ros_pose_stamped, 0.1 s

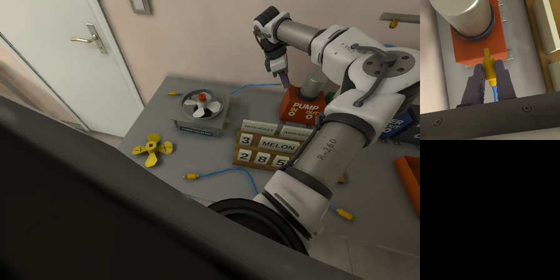R 852 13 170, 13 -53 -84, -97 -23 0, 16. Base. Camera 235 32 557, 52 26 -81, 44 -90 0
pose: {position: {x: 0.8515, y: 0.0130, z: 0.1696}, orientation: {x: 0.750, y: -0.596, z: 0.225, w: 0.177}}
gripper: {position: 0.0163}
base: {forward: 0.0000, left: 0.0000, turn_left: 0.000}

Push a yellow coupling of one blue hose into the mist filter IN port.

pose: {position: {x: 0.8232, y: -0.0288, z: 0.1747}, orientation: {x: 0.796, y: -0.535, z: 0.233, w: 0.161}}
gripper: {position: 0.0000}
